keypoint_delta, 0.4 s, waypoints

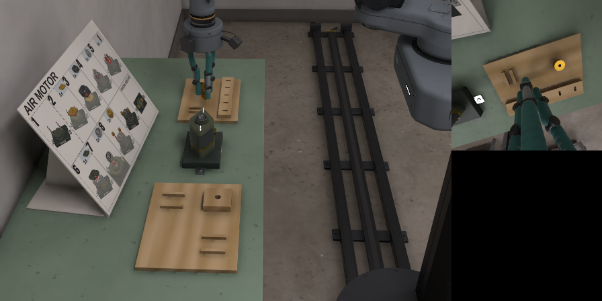R -70 830 1394, -1 100 1, -37 -1 93, 22. Base. Camera 874, -1 60 80, 100 2 0

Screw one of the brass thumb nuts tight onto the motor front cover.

R500464446509500514491501485
